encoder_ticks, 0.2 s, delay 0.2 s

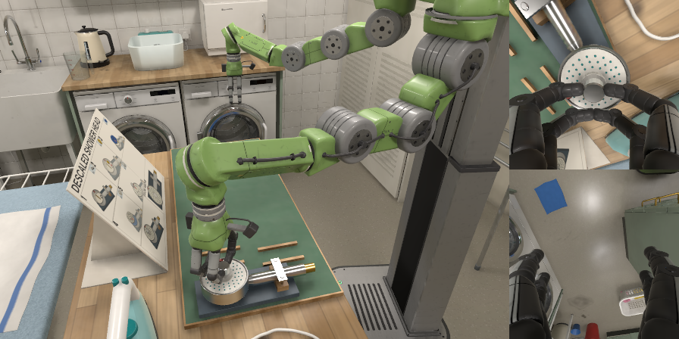R joints 36 67 -12 51 131 134 4, 580 -562 87, 0 0 -100, 0 100 0, 126, tips 18 -74 147, 18 74 147, -18 74 147, -18 -74 147. L joints 27 39 46 17 135 127 0, 602 460 87, 0 0 -100, 32 95 0, 20, tips 19 17 131, 18 -19 130, -18 -6 131, -18 5 131. Torso joints 740. Base. Camera 524 994 653, -1 -85 -53, -100 3 -2
2461,2809,1909,2628,3533,3571,2096,126,18,-74,147,18,74,147,-18,74,147,-18,-74,147,2355,2490,2570,2236,3588,3488,2043,20,19,17,131,18,-19,130,-18,-6,131,-18,5,131,740,0,0,2048

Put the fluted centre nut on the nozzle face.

2460,2810,1908,2625,3537,3565,2100,126,18,-74,147,18,74,147,-18,74,147,-18,-74,147,2348,2435,2625,2248,3573,3506,1456,5,18,1,120,18,6,116,-18,17,113,-18,-17,113,741,0,0,2048
